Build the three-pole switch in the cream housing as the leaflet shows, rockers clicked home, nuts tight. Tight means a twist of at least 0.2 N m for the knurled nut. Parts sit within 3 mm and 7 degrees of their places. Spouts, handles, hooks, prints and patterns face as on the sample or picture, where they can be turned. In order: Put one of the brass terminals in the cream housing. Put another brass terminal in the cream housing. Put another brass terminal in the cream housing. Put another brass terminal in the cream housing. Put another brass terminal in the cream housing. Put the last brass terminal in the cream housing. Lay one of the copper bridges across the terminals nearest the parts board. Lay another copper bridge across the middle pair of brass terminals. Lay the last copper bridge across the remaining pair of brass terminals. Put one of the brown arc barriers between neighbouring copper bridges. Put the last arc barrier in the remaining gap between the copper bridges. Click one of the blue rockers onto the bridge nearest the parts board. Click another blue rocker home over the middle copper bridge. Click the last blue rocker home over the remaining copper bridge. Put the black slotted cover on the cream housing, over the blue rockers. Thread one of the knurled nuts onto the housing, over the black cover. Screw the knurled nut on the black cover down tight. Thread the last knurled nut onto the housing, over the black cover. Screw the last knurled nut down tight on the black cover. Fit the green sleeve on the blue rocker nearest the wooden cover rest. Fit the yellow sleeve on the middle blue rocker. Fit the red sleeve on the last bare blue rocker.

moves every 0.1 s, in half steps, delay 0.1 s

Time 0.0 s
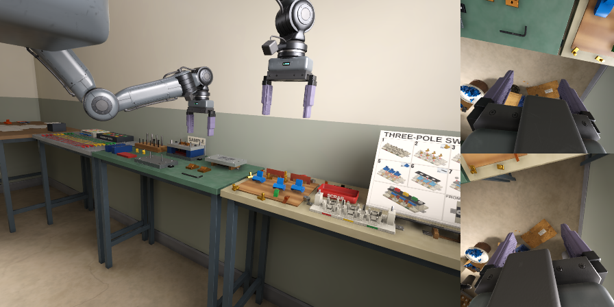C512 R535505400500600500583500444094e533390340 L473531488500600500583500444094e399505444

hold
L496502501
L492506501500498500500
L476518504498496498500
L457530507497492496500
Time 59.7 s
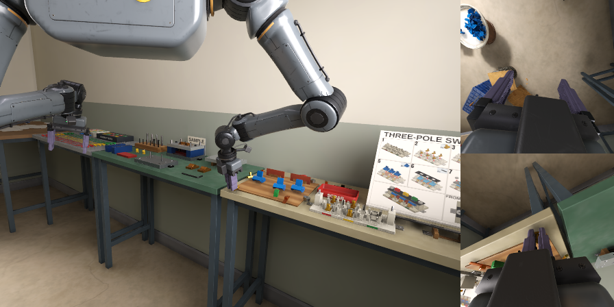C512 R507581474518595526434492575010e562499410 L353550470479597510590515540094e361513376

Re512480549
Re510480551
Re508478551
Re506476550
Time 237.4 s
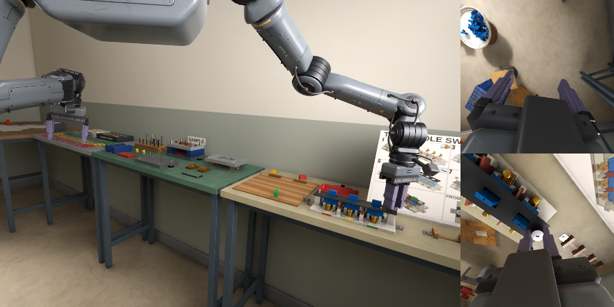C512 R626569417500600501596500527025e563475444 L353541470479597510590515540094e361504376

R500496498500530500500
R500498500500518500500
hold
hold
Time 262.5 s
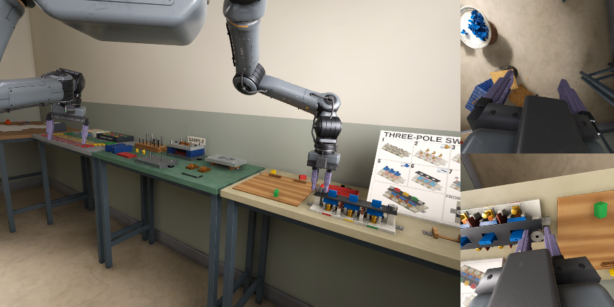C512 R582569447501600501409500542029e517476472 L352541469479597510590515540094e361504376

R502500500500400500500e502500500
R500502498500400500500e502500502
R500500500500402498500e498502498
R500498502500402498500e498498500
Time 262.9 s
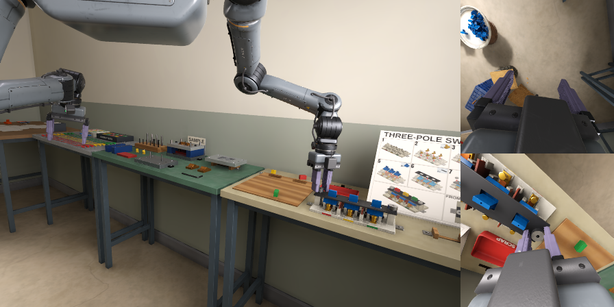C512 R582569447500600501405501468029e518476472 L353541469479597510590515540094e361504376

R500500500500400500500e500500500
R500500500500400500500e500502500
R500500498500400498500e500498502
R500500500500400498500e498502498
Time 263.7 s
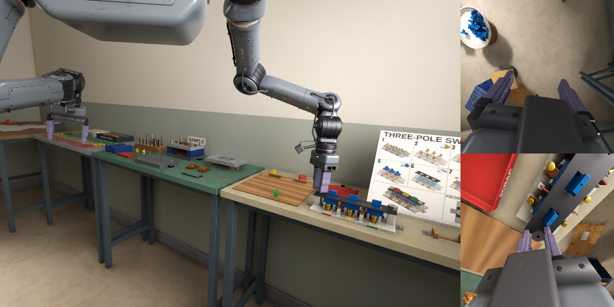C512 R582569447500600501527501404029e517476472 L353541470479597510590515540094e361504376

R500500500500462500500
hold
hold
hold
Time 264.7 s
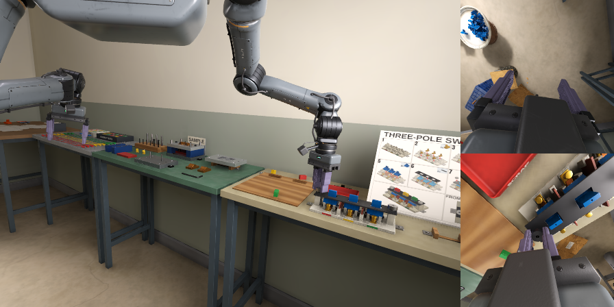C512 R582569447500600501541501409023e517476472 L353541469479597510590515540094e361504376

R500500500500596500500e523464519
R500500502502602502500
R500500502502602502500
R500500502502602502500
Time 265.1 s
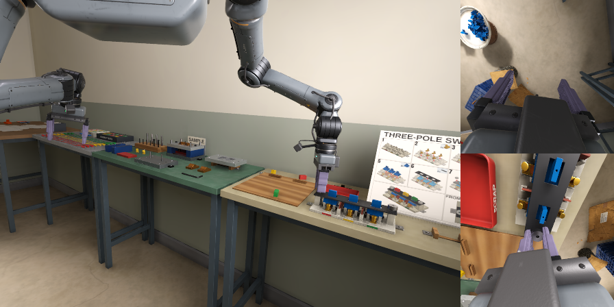C512 R582569446501600501473501404023e522469476 L353541470479597510590515540094e361504376

R500500502502602502500e532458513
R500500502502600502500
R500500502502602502500
R500500502502602500500
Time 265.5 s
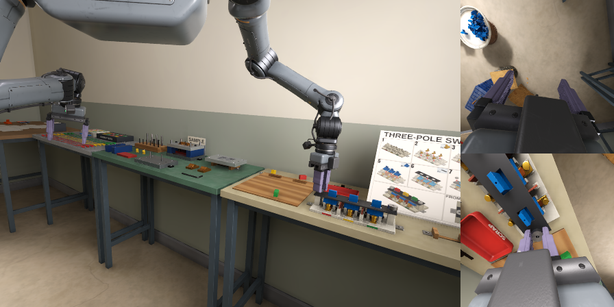C512 R582569446501600501413501451023e528460479 L353541470479597510590515540094e361504376

R500500502500600500500e523472504
R500500502502602502500e510492500
R502500502502602502500e502500500
R502500502502602502500e502498500
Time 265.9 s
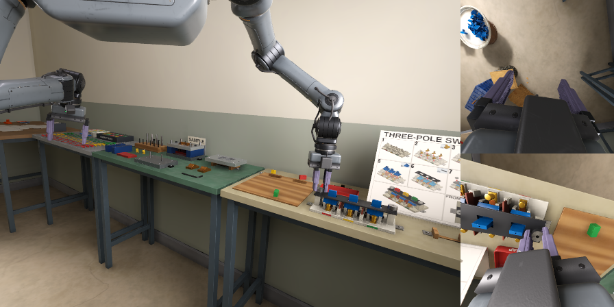C512 R582569446501600501404500527023e533455480 L353541469479597510590515540094e361504376

R502500502502602502500e500500500
R502500502502602502500e506496499
R502500502502600502500e506494501
R502498502502602502500e502500500
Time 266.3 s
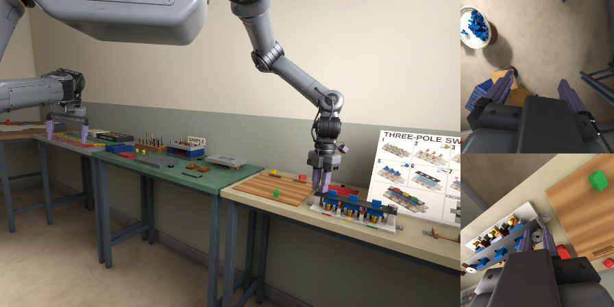C512 R582569446501600501451500587023e533454480 L352541470479597510590515540094e361504376

R502498502502602502500e500500500
R502498502502602502500e502498500
R502498502502602502500e502498500
R502498502500602500500e500500500
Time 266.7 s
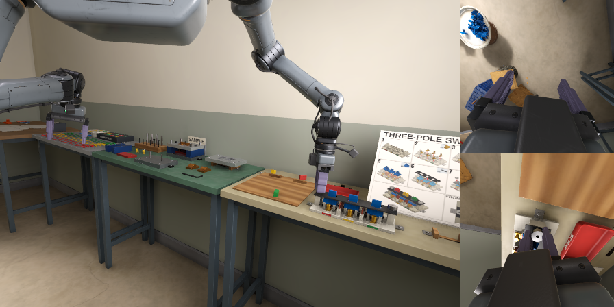C512 R582569447501600501527499596023e533454480 L352541470479597510590515540094e361504376

R502498502500600500500e506492501
R502498500502586500500e504498499
R502498500502568500500
R502498500500538500500
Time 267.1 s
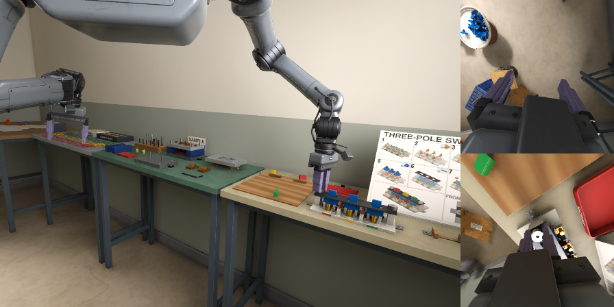C512 R582569447501600501585499553023e533454480 L353541469479597510590515540094e361504376

R502498500500512500500e502500500
hold
hold
hold
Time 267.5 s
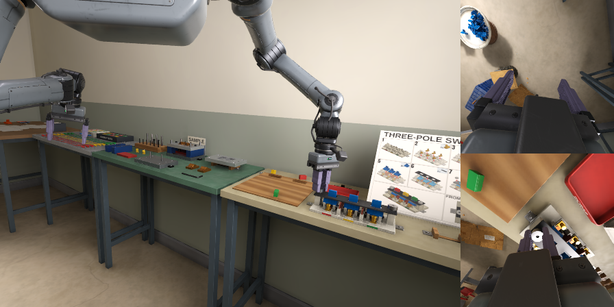C512 R582569447501600501593499538023e534453480 L352541469479597510590515540094e361504376

hold
R502498500500500500510
R502498500500500500506
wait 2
R498500500500486500500
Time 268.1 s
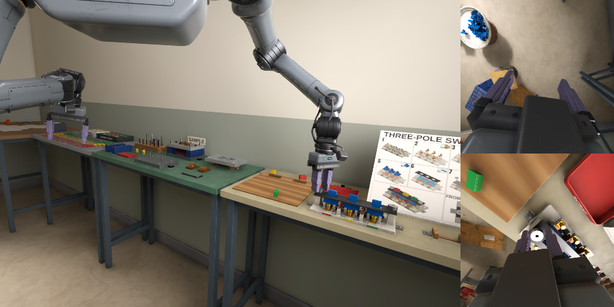C512 R582569447501600501593499538033e534453480 L353541470479597510590515540094e361504376

R498500500500458500500
R500502500500432500500
R500502502500414500500
R500500500500406500500
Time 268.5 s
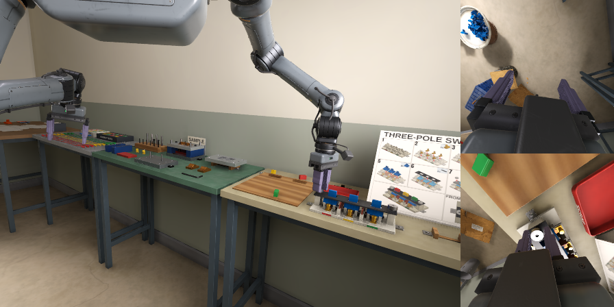C512 R582569447501600501577499564029e531456480 L353541470479597510590515540094e361504376

R498500500500402500500
R498500500500400498500
R500500500500400498500
R500500500500402500500
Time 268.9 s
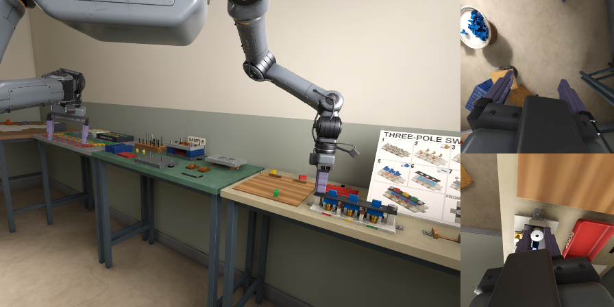C512 R582569447501600501513499599029e524465478 L353541470479597510590515540094e361504376

R500500500500402500500
R500500500500400498500
R500500500500400498500
R500500500500402500500e490522485
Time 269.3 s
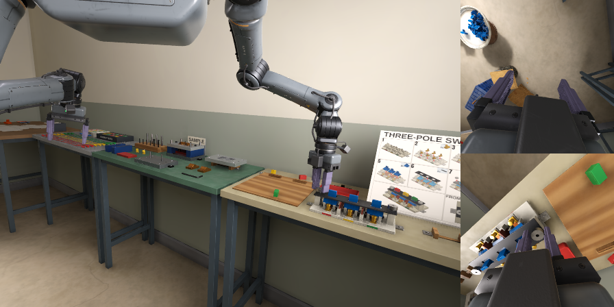C512 R582569447501600501441500580029e519473474 L353541470479597510590515540094e361504376

R502500500500402500500e496512490
R502500502500402500500e500502498
R500502500500402498500e500500500
R500500500500400498500e498502500
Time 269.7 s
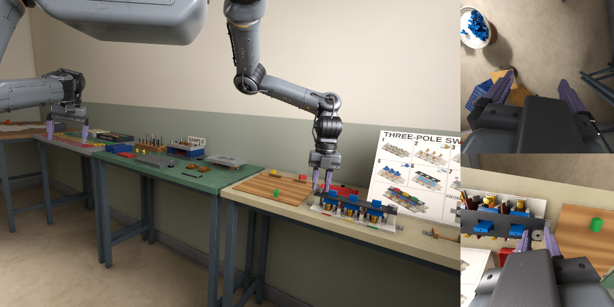C512 R582569447500600501401500517029e517476472 L353541470479597510590515540094e361504376

R500500498500400500500e502498502
R500500500500402500500e500502498
R500500500500402498500e500500500
R498500500498402498500e500498502
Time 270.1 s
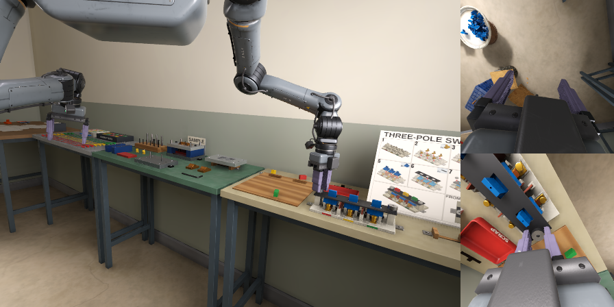C512 R582569447501600501417501444029e517476472 L353541470479597510590515540094e361504376

R500498500498402500500e500502498
R500500500500400500500e502500500
R500502500500400498500e500502498
R500500500500408498500e500498502
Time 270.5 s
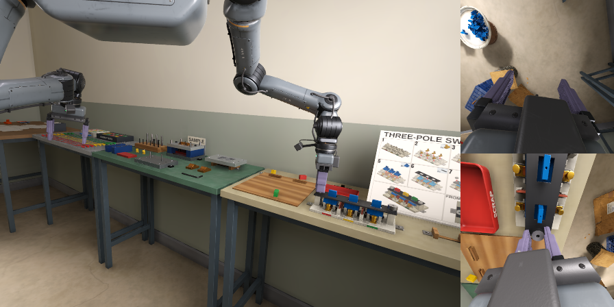C512 R582569447500600501479501402029e517476472 L353541470479597510590515540094e361504376

R500500500500424500500
R502498500500448500500
R500500500500476500500
hold
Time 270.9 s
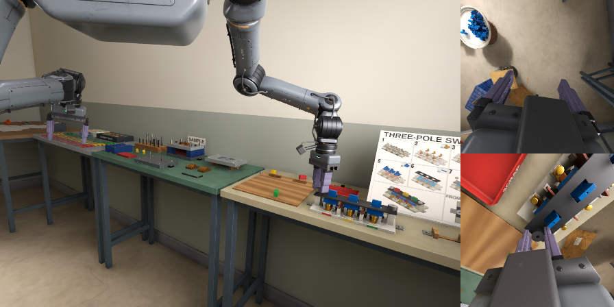C512 R582569447501600501536501407029e517478471 L353541470479597510590515540094e361504376

hold
R500500500500502500471
hold
hold
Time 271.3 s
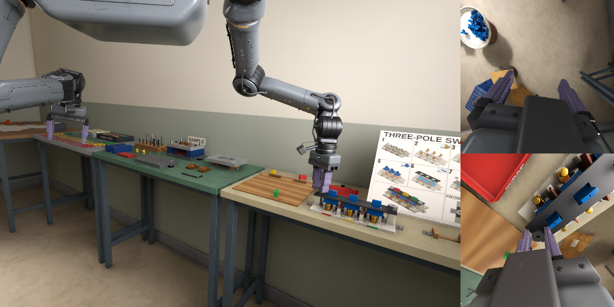C512 R582569447500600501538501407029e516478471 L353541470479597510590515540094e361504376

hold
hold
hold
hold
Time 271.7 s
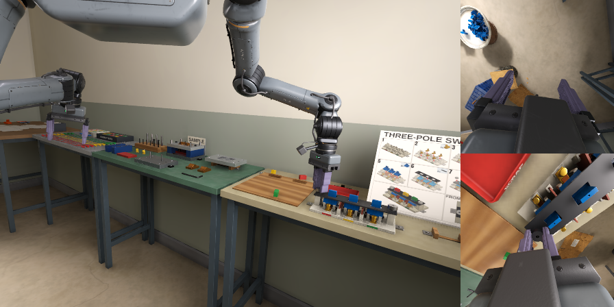C512 R582569447501600501538501407023e516478471 L353541469479597510590515540094e361504376

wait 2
R500500500500528500500e508484509
R500500500500558500500
R500500500500580502500
R500500500500596502500
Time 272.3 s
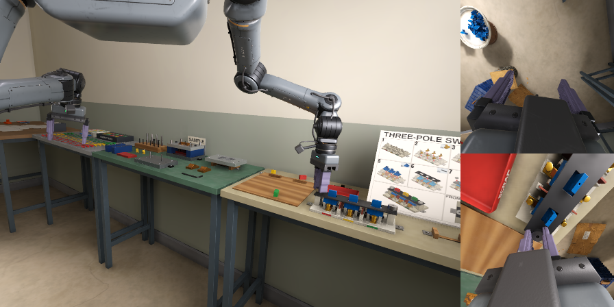C512 R582569447501600501509501400023e518475473 L353541470479597510590515540094e361504376

R498500502500602502500
R498500502502602502500e528460520
R498500502502602502500
R500500502502600502500
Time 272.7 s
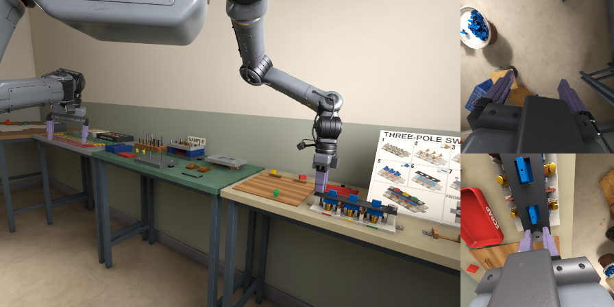C512 R582569446501600501436501423023e523468477 L353541469479597510590515540094e361504376

R500500502502600502500
R501500504502602502500e536454510
R501500504502602502500
R501500504502602502500e527470504
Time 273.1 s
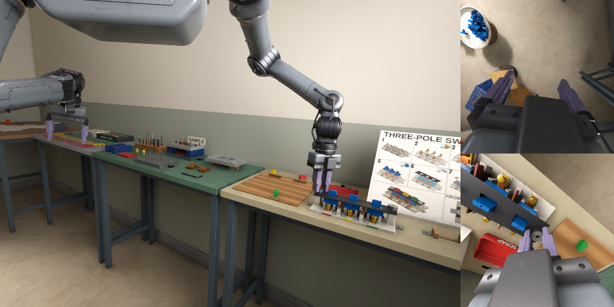C512 R582569446501600501400501490023e529459479 L353541469479597510590515540094e361504376

R501500504502602502500e512486502
R503500504502602502500e506496499
R503500504502600502500e500502498
R503500504502600502500e506496499
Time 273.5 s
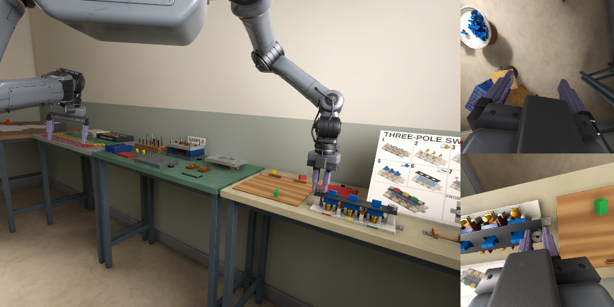C512 R582569446501600501423500564023e533455480 L352541469479597510590515540094e361504376

R503498504502602502500e508492501
R503498504502602500500e504498499
R504498501502602500500e500500500
R504498501502602502500e502500500
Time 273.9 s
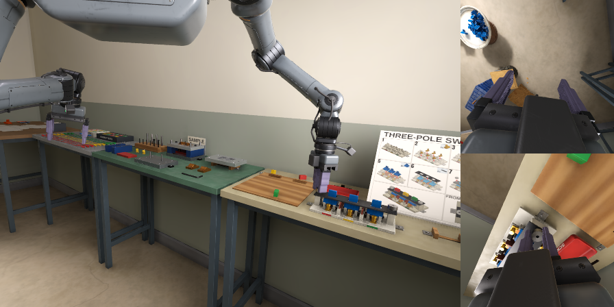C512 R582569446501600500491500600023e533454480 L352541469479597510590515540094e361504376

R504498501502602502500e502500500
R504498501502602500500e500500500
R504498501500600500500e504492501
R504498499500598500500e506494499
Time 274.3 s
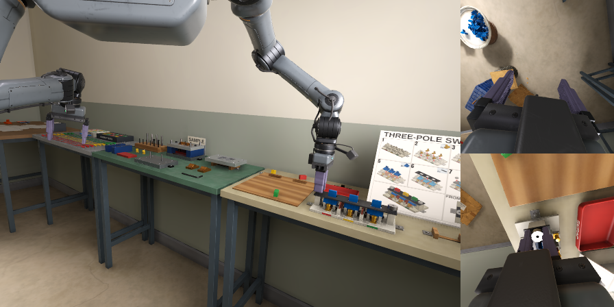C512 R582569447500600501564499577023e533454480 L352541470479597510590515540094e361504376

R504498499502586500500
R502498500502568500500
R502498500500540500500
hold
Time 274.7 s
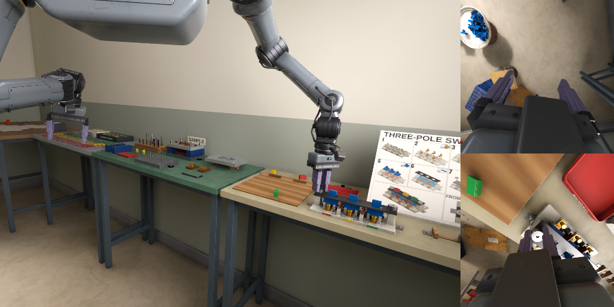C512 R582569447501600501596499528023e536451480 L353541470479597510590515540094e361504376

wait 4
R504496499
hold
hold
hold
R504496499500500500510
R504496499500500500506
hold
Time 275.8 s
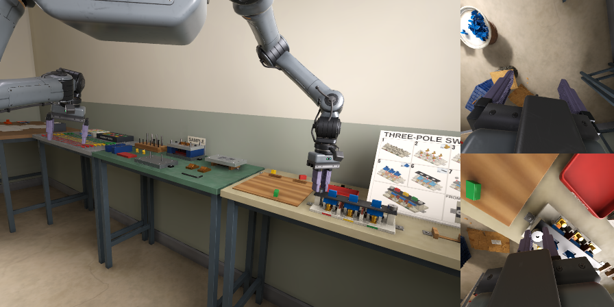C512 R582569447501600501596499526023e537450480 L352541470479597510590515540094e361504376

hold
hold
hold
R500500500500486500500
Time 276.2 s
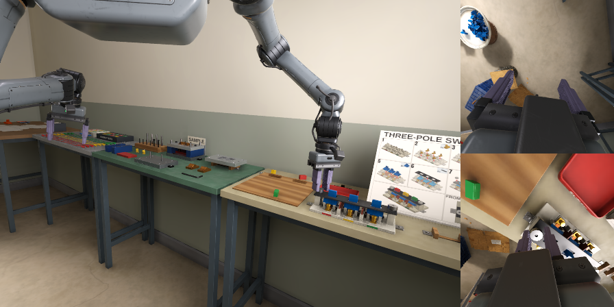C512 R582569447501600501596499526029e537450480 L353541470479597510590515540094e361504376

R500500500500458500500
R500500500500432500500e472532501
R500500500500414500500
R500500500500406498500
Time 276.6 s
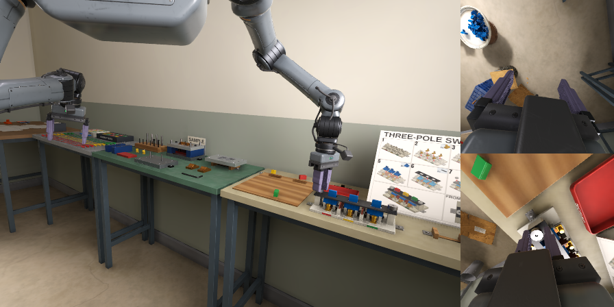C512 R582569447500600501579499561029e534454480 L353541470479597510590515540094e361504376

R500500500500402498500
R500502500500400500500
R500502500500402500500
R500500500500402498500
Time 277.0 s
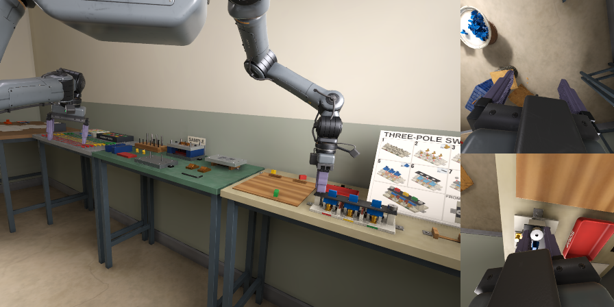C512 R582569447500600501516499599029e526462478 L353541470479597510590515540094e361504376

R500500500500400498500
R500500500500400500500
R500500500500402500500
R500500502500402500500
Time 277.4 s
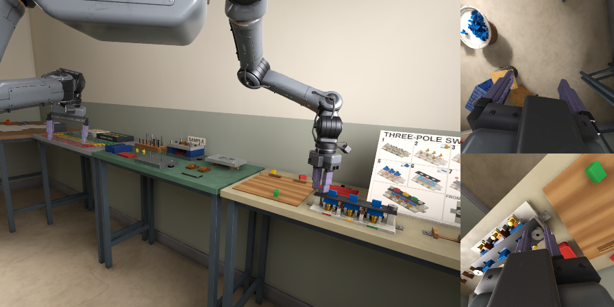C512 R582569447500600501443500582029e521471475 L353541470479597510590515540094e361504376

R500500500500402498500e488520488
R500500500500402498500e493512493
R500500500500400500500e500502498
R500500500500400500500e502500500
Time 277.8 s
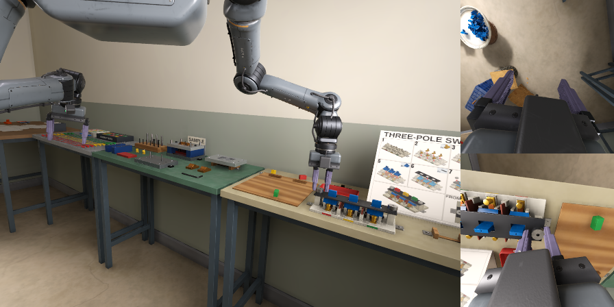C512 R582569447501600501402501520029e517476473 L353541470479597510590515540094e361504376

R502500500500402498500e500500500
R500500498500402498500e502498502
R500500498500402500500e502502498
R502500500500402500500e502502498
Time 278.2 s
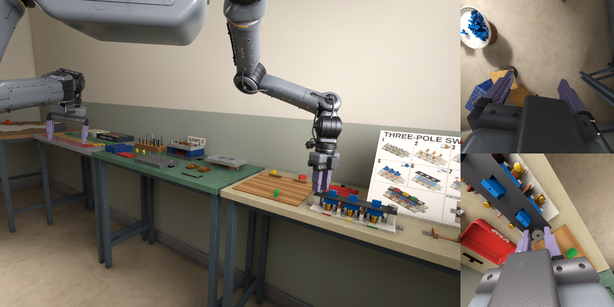C512 R582569447501600501416501446029e517475473 L353541470479597510590515540094e361504376

R500500500500400498500e500500500
R500500502500400498500e500498502
R500500500498402498500e503494504
R500500500498410500500e500500500
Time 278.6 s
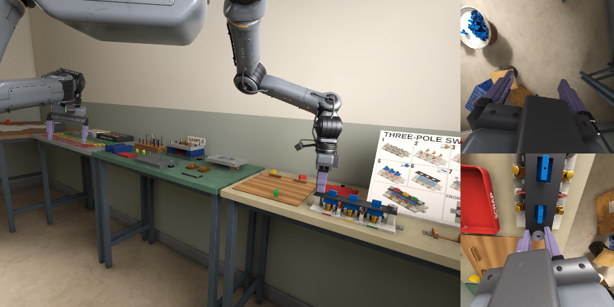C512 R582569447501600501477502403029e517476472 L353541470479597510590515540094e361504376

R500500500500422500500e502498502
R500500500500446500500
R500498500500478500500
R500500500500496500500
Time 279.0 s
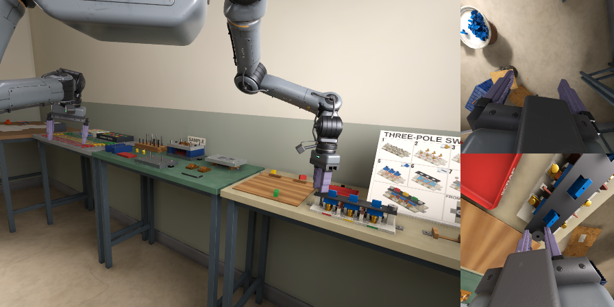C512 R582569447500600501526501403029e518475473 L353541470479597510590515540094e361504376

hold
R500500500500500500471
hold
hold
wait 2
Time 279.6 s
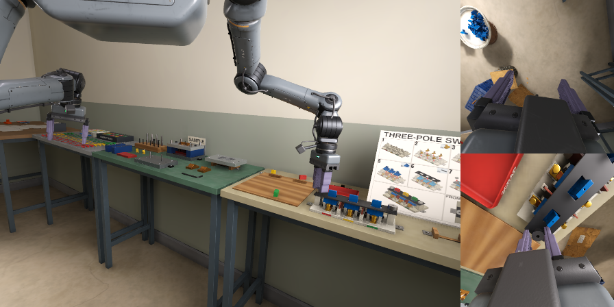C512 R582569447500600501526501404027e518476472 L353541470479597510590515540094e361504376

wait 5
R498502502
hold
hold
R498502502500528500500e506484509
R498502502500560500500
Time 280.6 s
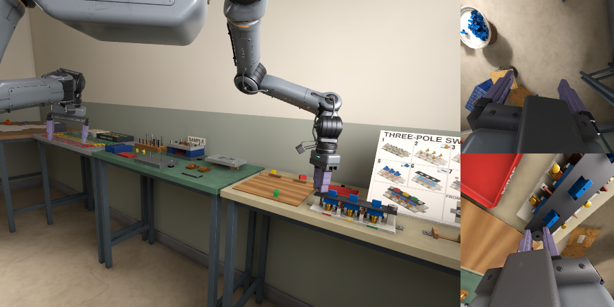C512 R582569447501600501524501403024e518476472 L353541469479597510590515540094e361504376

R498502502500582502500
R498502502502596502500
R499502504502602502500
R499502504502602502500e529458518
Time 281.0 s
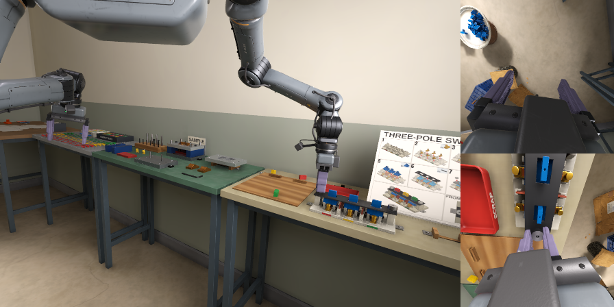C512 R582569446501600501460501409024e521470476 L353541469479597510590515540094e361504376

R499502504502602500500
R499502504502602500500
R499502506502604502500
R501500504502604502500e538454508
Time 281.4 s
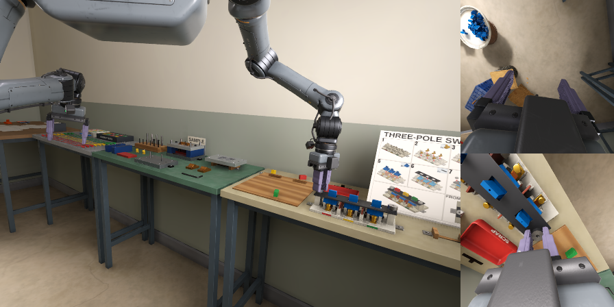C512 R582569446501600501407501464023e527461479 L353541469479597510590515540094e361504376

R501500504502602502500e529468503
R501500504502602502500e512486502
R501500504502604500500e506492501
R501500504502602502500e500500500
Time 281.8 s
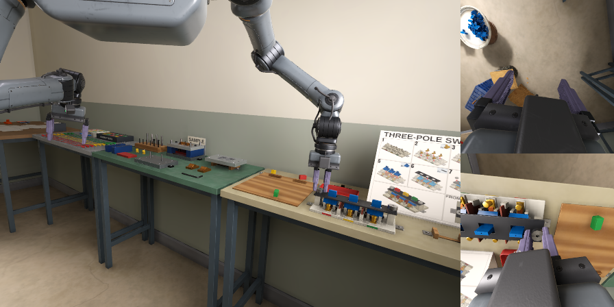C512 R582569446501600501409500540023e533455480 L353541469479597510590515540094e361504376

R503500504502602502500e498504498
R503500504502604502500e506496499
R503500504502602502500e508496499
R503500504502602500500e502500500
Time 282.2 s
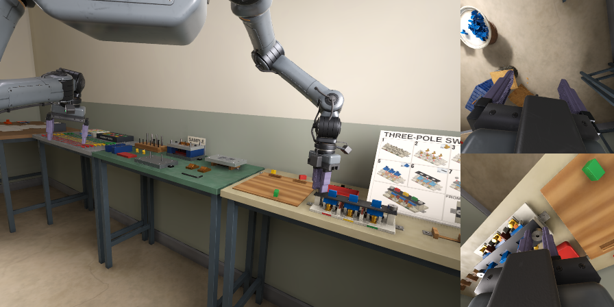C512 R582569446500600500464500593023e533454480 L352541470479597510590515540094e361504376

R503500504502602500500e502498500
R503500504502602500500e504498499
R503500504502602500500e500502500
R502500502502602502500e500504498
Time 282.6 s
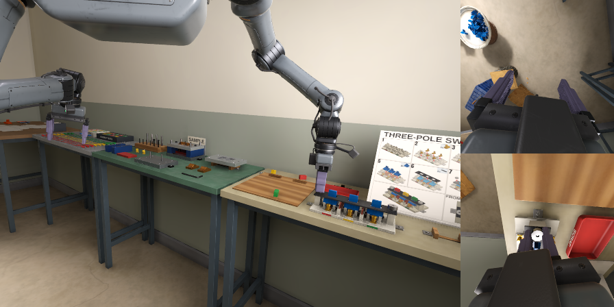C512 R582569447501600500541499591023e533454480 L352541469479597510590515540094e361504376

R502500502502602502500e502498500
R502500502502598500500e502498500
R502500502500586500500
R502500502500568500500
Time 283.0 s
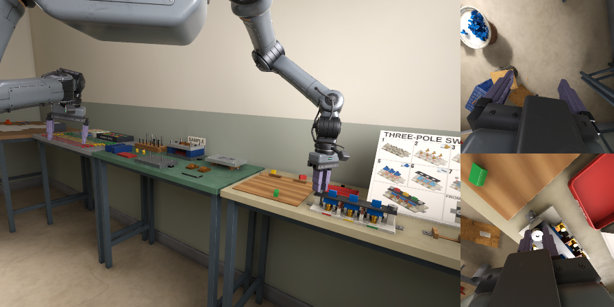C512 R582569447501600501592499538023e533454480 L352541470479597510590515540094e361504376

R502500502502538500500
R500500502502512500500
hold
hold
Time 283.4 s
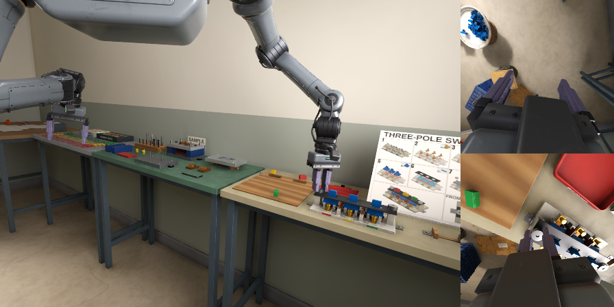C512 R582569447501600501599499514023e536451480 L353541469479597510590515540094e361504376

R502500502500500500510
R502500502500500500506
hold
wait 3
R498500498500486500500
